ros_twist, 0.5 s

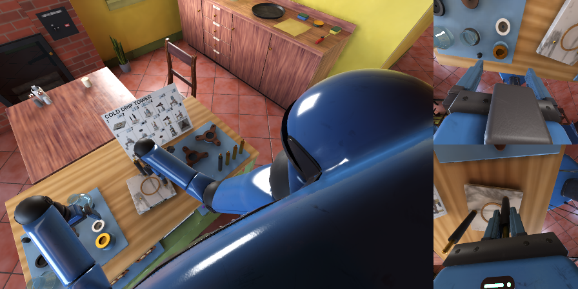R 532 -81 163, 0 -1 -100, -99 -16 1, 21. L 502 245 222, 0 0 -100, 0 -100 0, 94. Base. Head -40 56. Camera 86 -45 964, 42 -36 -83, -64 -77 0

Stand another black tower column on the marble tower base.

right_twist: {linear: {x: 0.010, y: 0.018, z: 0.000}, angular: {x: 0.00, y: 0.00, z: 0.07}}
right_gripper: {position: 0.000}
left_twist: {linear: {x: 0.000, y: 0.000, z: 0.000}, angular: {x: 0.00, y: 0.00, z: 0.00}}
left_gripper: {position: 0.094}
cmd_vel: {linear: {x: 0.000, y: 0.000}, angular: {z: 0.000}}
head: {pan: 0.00, tilt: 0.00}
